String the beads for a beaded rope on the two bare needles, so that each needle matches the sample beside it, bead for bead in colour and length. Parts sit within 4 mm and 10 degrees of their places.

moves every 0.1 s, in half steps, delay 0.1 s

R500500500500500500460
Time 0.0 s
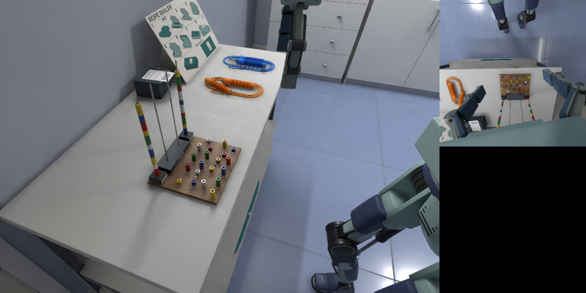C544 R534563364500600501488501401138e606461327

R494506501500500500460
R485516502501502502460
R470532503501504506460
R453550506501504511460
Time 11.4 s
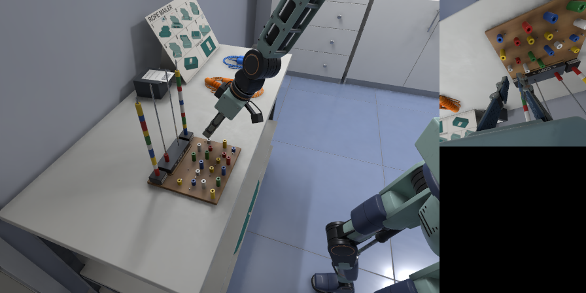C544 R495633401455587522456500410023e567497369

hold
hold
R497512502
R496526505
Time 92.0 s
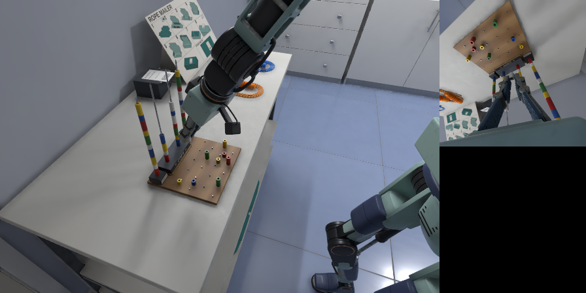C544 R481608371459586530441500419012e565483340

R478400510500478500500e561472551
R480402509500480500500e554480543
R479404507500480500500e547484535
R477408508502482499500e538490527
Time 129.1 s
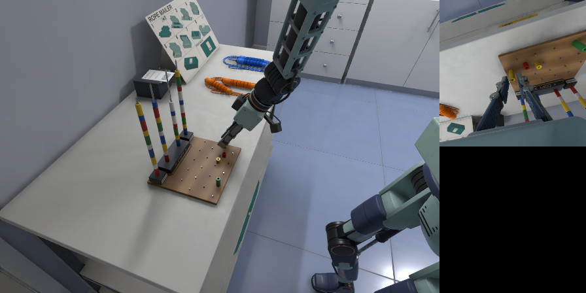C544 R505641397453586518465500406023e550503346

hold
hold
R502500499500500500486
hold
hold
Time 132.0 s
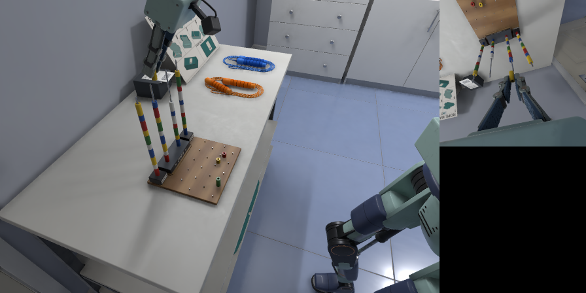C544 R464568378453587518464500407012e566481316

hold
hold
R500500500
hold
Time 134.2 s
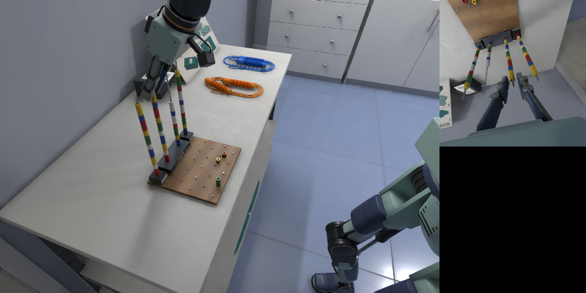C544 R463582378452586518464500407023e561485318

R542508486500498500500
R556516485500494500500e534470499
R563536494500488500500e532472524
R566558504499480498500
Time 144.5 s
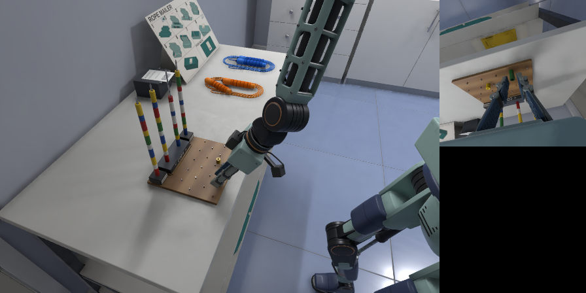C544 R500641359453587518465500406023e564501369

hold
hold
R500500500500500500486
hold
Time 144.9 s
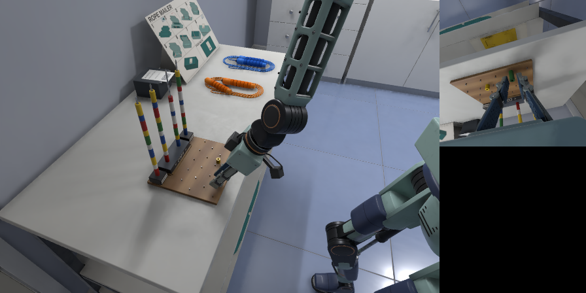C544 R500641359453587518465500406023e563502369

hold
hold
hold
hold
R500486500
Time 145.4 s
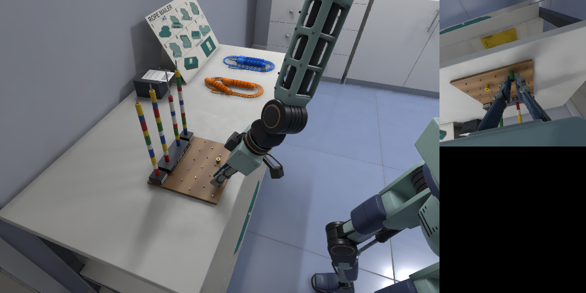C544 R500641359453587518465500406012e563502369

R500468500
R499442503e528446475
R495420507e539428460
R486406519e542418440
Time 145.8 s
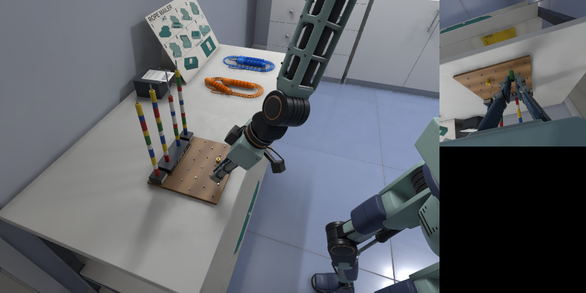C544 R500632359453586518465500406012e569491364

R479410528e537426427
R480432525e525450438
R485460515e511474457
R489472513
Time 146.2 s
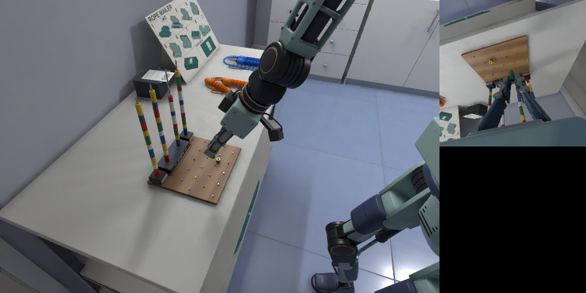C544 R496616364453587518465500406012e575480353

R491476512
R491476512e500488463
R487472514e506488474
R489470513e514490497
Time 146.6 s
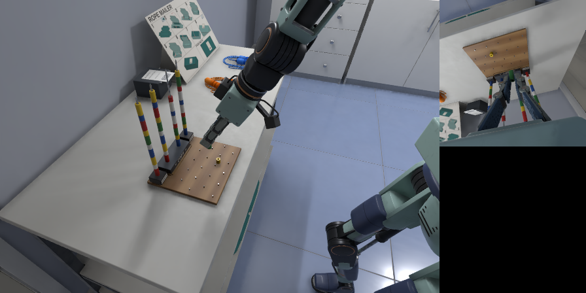C544 R494609367453587518465500406012e576476344

R486462519e528492535
R481448527e541494557
R480442530500500500500e544496558
R476432532e547500559
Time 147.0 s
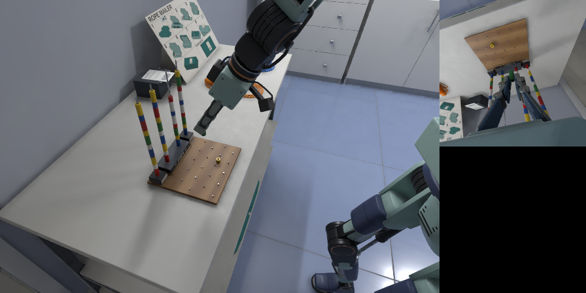C544 R490600372454587518464501407012e583475354

R471416539
R468406545
R467406544
R461414545
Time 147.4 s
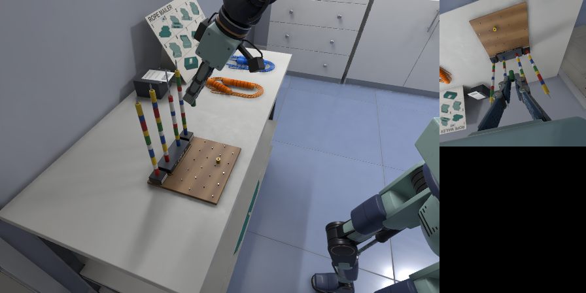C544 R484581380454587518464501407012e592475364

R459432546
R455458546501500502500e487530539
R450482546e474538540
R455498539e469536526
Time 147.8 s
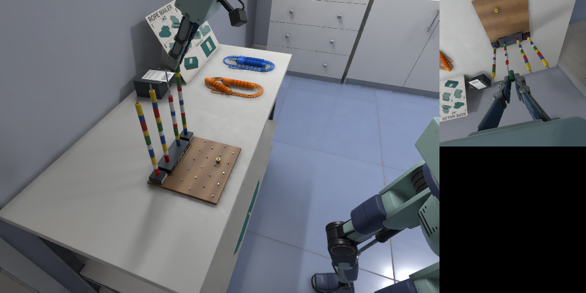C544 R475568390454587518464500407012e589481372

R468506525e476524514
R482504512
hold
hold
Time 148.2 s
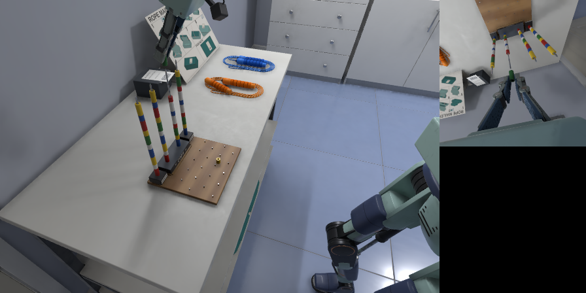C544 R469568395454587518464501407012e586485374

hold
R501502502
R501506502
R500512500
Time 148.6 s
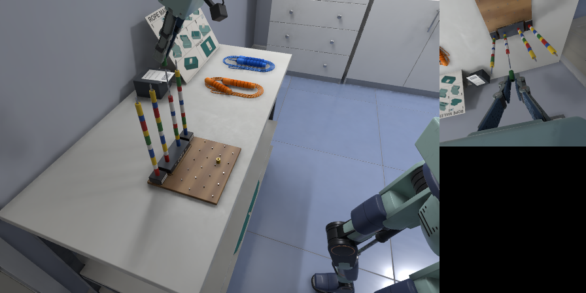C544 R469569395453586519464501407012e586485374

R499514498
R499516498
R500520500
R500526500
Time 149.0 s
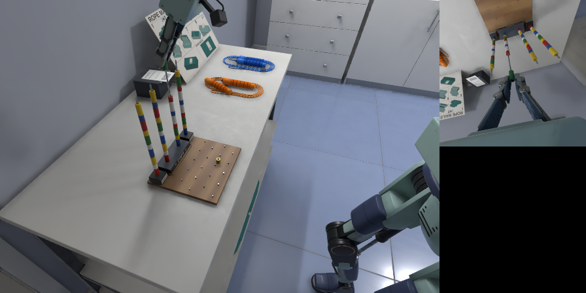C544 R469572395453586519464501407012e585486374

R500542500
R500558500
R499560498
R500552500
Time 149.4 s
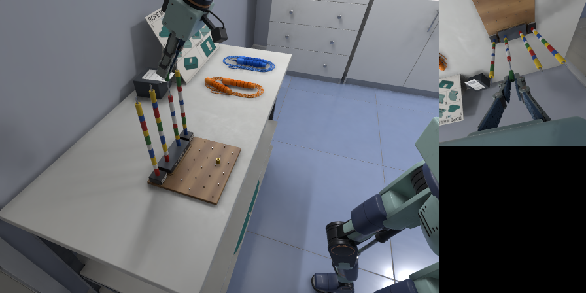C544 R469582395453587519464501407012e582489376

R500538500
R500522500500500500511
R500510500
hold
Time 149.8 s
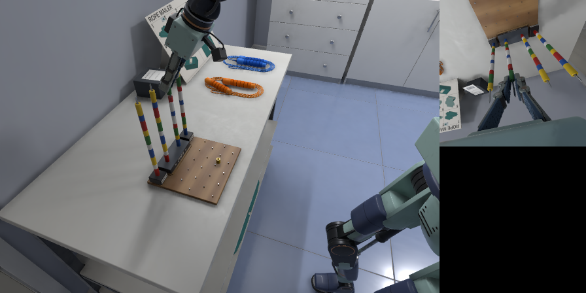C544 R469589395453586519464501407012e581491377

R500500500
hold
hold
R513500495
R530504488
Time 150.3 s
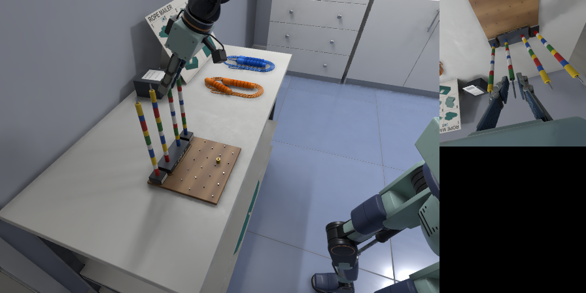C544 R469590395453587519464501407023e581490376

R548512480500498500500e525470484
R561524478500494500500e530468483
R564550476499486498500e525482495
R562574475499480498500e514498508
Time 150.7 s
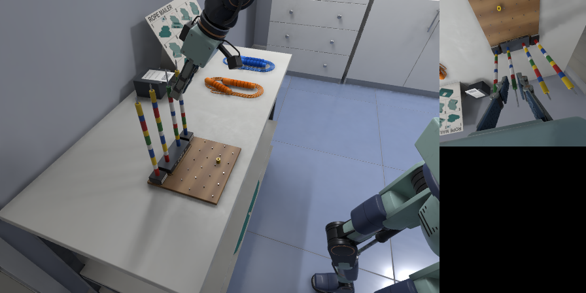C544 R480594390452586517468501405023e587485374

R555590476500476500500e502512515
R552594478500472500500e488518516
R551598476499472498500
R549596477497474499500e445516476
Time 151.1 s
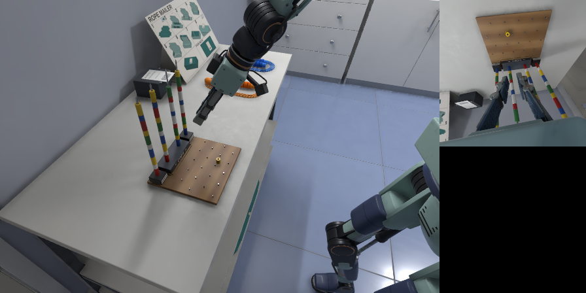C544 R491611386450586509484501401023e586487375

R546588476497478499500e430518457
R539572480500482500500e437522462
R527550492503490501500e459520479
R519530496502496499500e477514492
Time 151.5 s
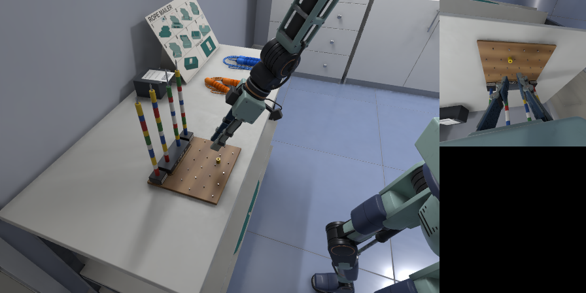C544 R502631381450586498503500400023e571492368

R508514498
hold
R500500500
hold
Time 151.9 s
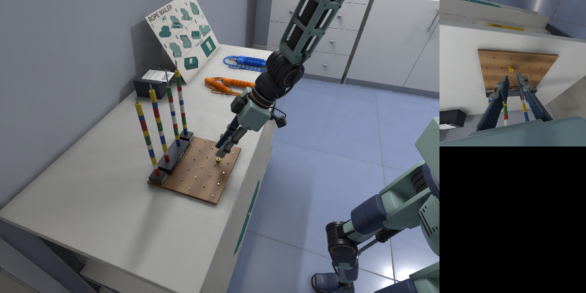C544 R503634381450587498504500400023e569493367

R500502500
R496512500
R491524500e475520491
R488536500e462528485
R488542500e461534487
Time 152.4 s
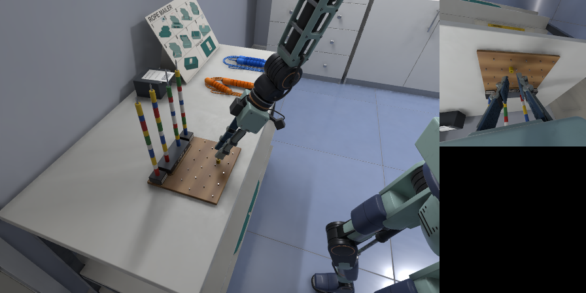C544 R502637381450587498504500400023e567495367

R491532500
R494518501
R497508499
hold
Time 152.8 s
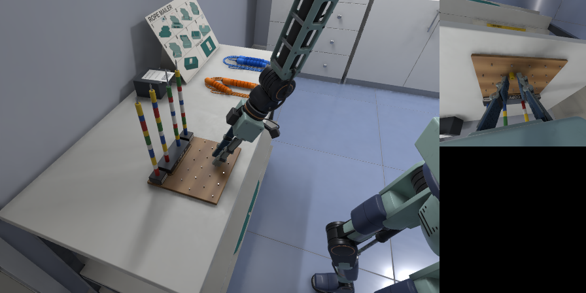C544 R500644381450587498504500400023e561501365

hold
R500500500500500500486
hold
hold
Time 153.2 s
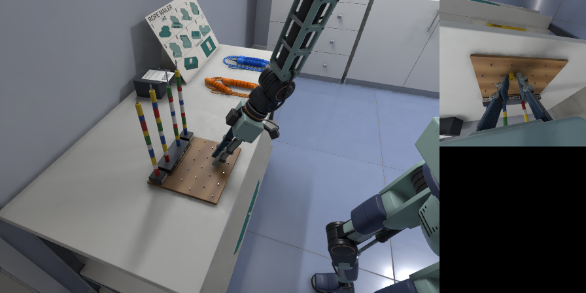C544 R500644381450587498504500400022e561501365

hold
hold
hold
R500486500
R500470500
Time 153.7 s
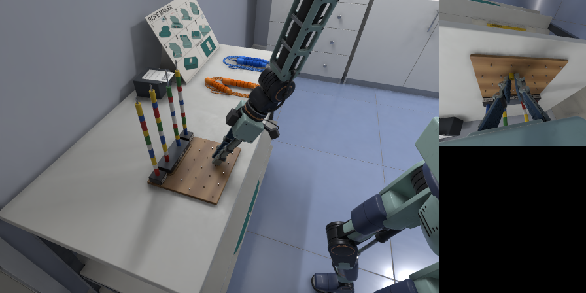C544 R500644381450587498504500400012e561500365

R500448500
R497430499e553450509
R491424505500504500500e561452514
R488430507500508500500e558462518
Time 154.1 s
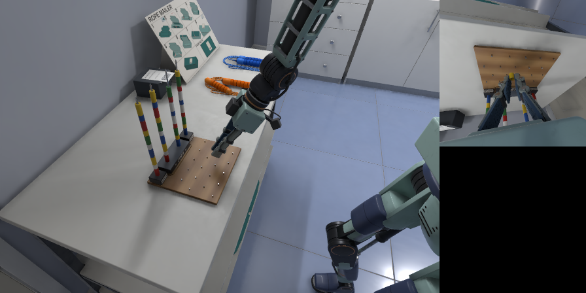C544 R500631381450586499503500400012e571490366

R485436506500508500500e548466508
R480434509500510500500e516464463
R476430511498512501500e492460424
R474424510499514498500e487460407
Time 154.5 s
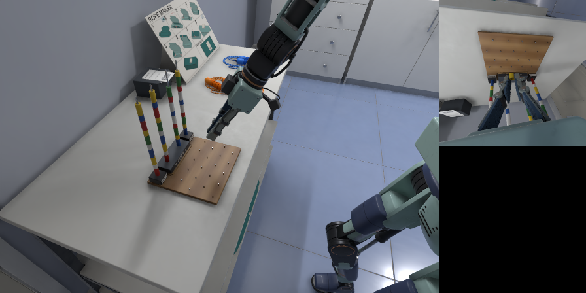C544 R496616383449586503495501400012e576482359

R471414514499518498500e489466403
R468406516500520500500e495470404
R466402517500522500500
R466406517500522500500
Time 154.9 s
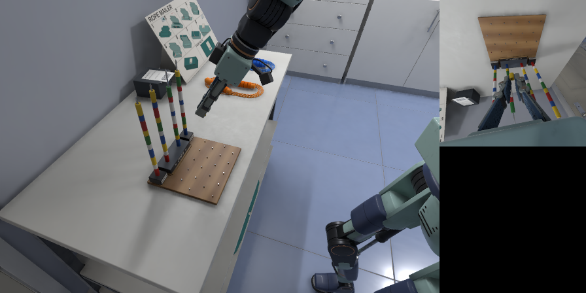C544 R489596386450586509483500402012e575475339

R466404517500520500500
R464410518500518500500
R461428520500514500500
R453450522500510500500
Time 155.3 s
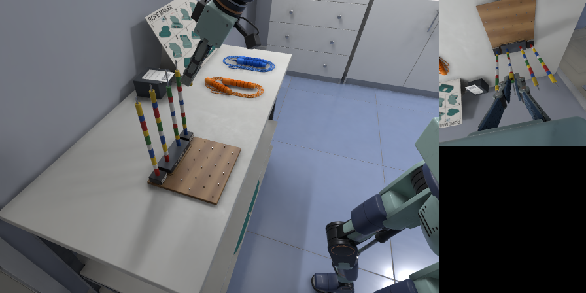C544 R481575390452586516469500405012e574474329

R447476525500508500500
R450494521
R461504517501502502500
R478506510
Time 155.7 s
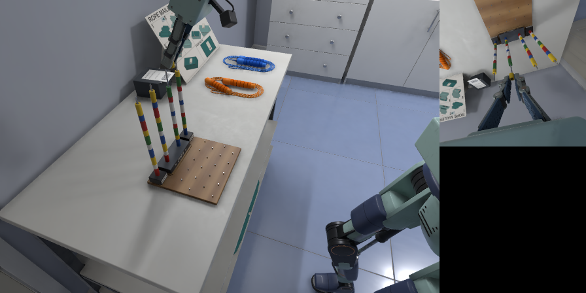C544 R472571394453587518465500406012e568479330

hold
R498500501
hold
hold
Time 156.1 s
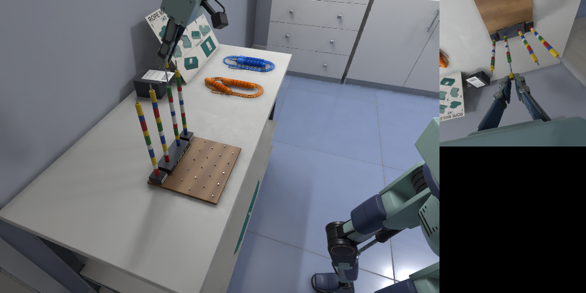C544 R469571395453586518464500407012e566481331

R497506499
R497514499
R500520500
R500524500
